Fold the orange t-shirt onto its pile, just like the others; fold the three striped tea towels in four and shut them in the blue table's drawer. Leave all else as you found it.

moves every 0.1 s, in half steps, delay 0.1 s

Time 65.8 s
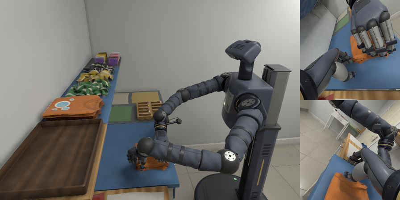C524 R514675457499594466502466406030t515524625i521570625m504569625r487570622l472571609e550638564 L485675445492600503538506408030t515476624i521431626m504431626r488430622l472429610e570641407

R501480506 L506480499494492503500
R500492502 L502490500498496500500
hold
hold
hold
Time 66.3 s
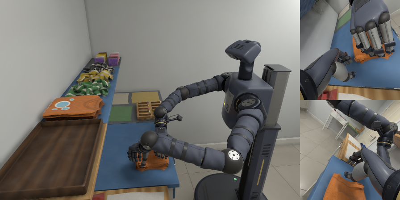C524 R514672457499594466501466406030t515524625i521570625m504569625r487570622l472571609e549635566 L485672444491600499542503410030t515476624i521431626m504431626r488430622l472429610e572638404

R500494524500506500500t500498500i500502500m500502500r500502500l500503500e490484530 L503498506500494500500t500508500i500492500m500492500r500492500l500492500
R498490551502512500500 L506494511502486500500t500516500i500484500m500485500r500484500l500483500
R498488575504516499500 L507492519502480498500t500523500i500478500m500482500r500483501l500478497
R499486587504520499500 L508492523502476498500t501522501i500476500m500477500r500480500l500480494
R498484589504522499500 L508494523502474500500t501515500m500482499r500485499l501490496
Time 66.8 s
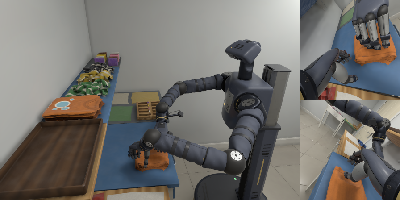C524 R514670470495595468491468406034t515522625i521571625m504571625r487571622l472574609e547631578 L486671447493600499553503415068t515495625i521411626m504413626r488413622l472408608e574638403

R497486587506522499500e503446585 L510494523502474500500t500509499r500487499l500493497
R497488585506520497500e508444576 L510494525502474498500l500497498e507498495
R498488581506520497500e513450571 L508496527504474497500r500497500e507490493
R496492580506522499500e516460562 L507498529504474499500
R496494578506522499500e519464560 L508498527502474500500
